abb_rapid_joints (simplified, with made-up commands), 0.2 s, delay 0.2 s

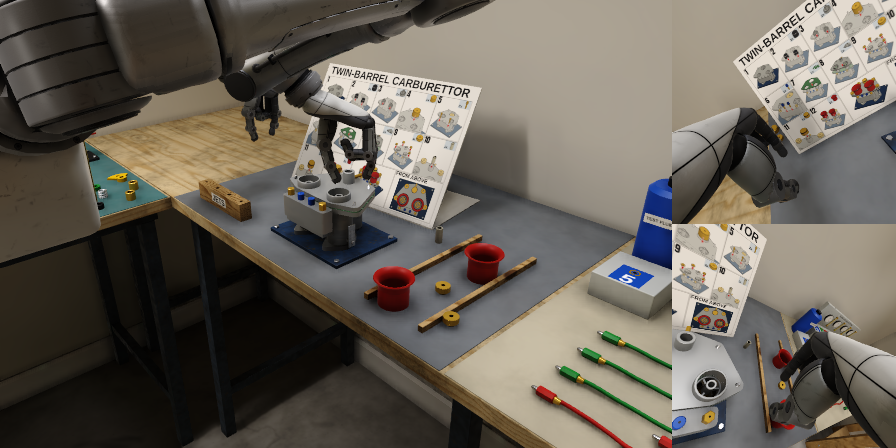R joints 96 35 -99 125 67 -102 145, 550 -60 186, -2 -13 -99, 81 -59 6, 20, tips 14 25 134, 17 76 136, 7 47 80, -11 43 71. L joints 93 75 -122 121 35 -49 107, 631 324 152, -1 0 -100, -98 -20 1, 22, tips 14 -24 134, 17 -77 135, 7 -47 80, -11 -43 71. Torso joints 766. Base. Camera -51 -726 537, 58 68 -45, 76 -65 -2
T_ROB_R: MoveAbsJ [95.5,34.5,-98.7,125.4,66.9,-102.5,145.4], v10, fine, tool0;
T_ROB_R: g_MoveTo 20.3;
T_ROB_R: Set_thumb [14.3,25.0,134.5];
T_ROB_R: Set_index [16.6,76.2,135.7];
T_ROB_R: Set_middle [6.5,46.8,79.8];
T_ROB_R: Set_ring [-10.9,43.4,71.2];
T_ROB_L: MoveAbsJ [93.5,74.6,-122.2,121.3,34.7,-48.8,107.3], v10, fine, tool0;
T_ROB_L: g_MoveTo 21.6;
T_ROB_L: Set_thumb [14.2,-24.1,133.8];
T_ROB_L: Set_index [16.6,-76.7,135.3];
T_ROB_L: Set_middle [6.7,-47.0,80.0];
T_ROB_L: Set_ring [-11.2,-43.1,71.3];
Set_torso [766.0];
Set_base [0.0,0.0,0.0];

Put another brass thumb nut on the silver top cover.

T_ROB_R: MoveAbsJ [95.6,34.6,-98.6,125.5,67.1,-102.5,145.3], v10, fine, tool0;
T_ROB_R: g_MoveTo 20.4;
T_ROB_R: Set_thumb [14.6,24.6,134.5];
T_ROB_R: Set_index [16.5,75.7,135.6];
T_ROB_R: Set_middle [6.5,47.5,80.1];
T_ROB_R: Set_ring [-10.9,43.4,71.3];
T_ROB_L: MoveAbsJ [89.0,66.9,-121.5,103.8,41.7,-47.7,112.0], v400, fine, tool0;
T_ROB_L: g_MoveTo 21.4;
T_ROB_L: Set_thumb [14.4,-24.6,133.8];
T_ROB_L: Set_index [16.6,-76.2,135.2];
T_ROB_L: Set_middle [6.7,-47.0,80.7];
T_ROB_L: Set_ring [-10.2,-43.1,71.3];
Set_torso [765.1];
Set_base [-0.1,0.0,0.0];
